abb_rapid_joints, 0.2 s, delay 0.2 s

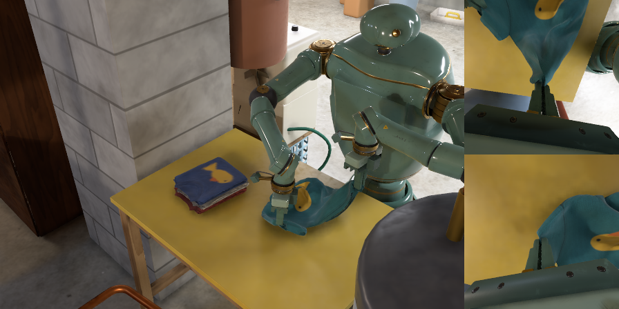R joints 96 2 -96 65 -126 97 88, 575 15 75, 4 -1 -100, -80 -60 -2, 3. L joints 105 44 -86 132 131 -114 36, 388 150 190, 0 0 -100, -100 0 0, 4. Torso joints 218. Base. Camera 1382 776 1098, -52 -63 -58, -75 66 -3
T_ROB_R: MoveAbsJ [96.0,2.2,-95.9,65.2,-126.1,96.8,87.6], vmax, fine, tool0;
T_ROB_R: g_MoveTo 3.1;
T_ROB_L: MoveAbsJ [104.7,44.0,-85.9,132.0,131.3,-113.6,35.7], vmax, fine, tool0;
T_ROB_L: g_MoveTo 3.8;
Set_torso [217.7];
Set_base [0.0,0.0,0.0];

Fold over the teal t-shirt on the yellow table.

T_ROB_R: MoveAbsJ [101.0,6.2,-94.8,72.8,-126.4,100.9,93.5], vmax, fine, tool0;
T_ROB_R: g_MoveTo 0.0;
T_ROB_L: MoveAbsJ [105.8,44.4,-84.2,130.5,134.6,-115.8,35.1], vmax, fine, tool0;
T_ROB_L: g_MoveTo 0.0;
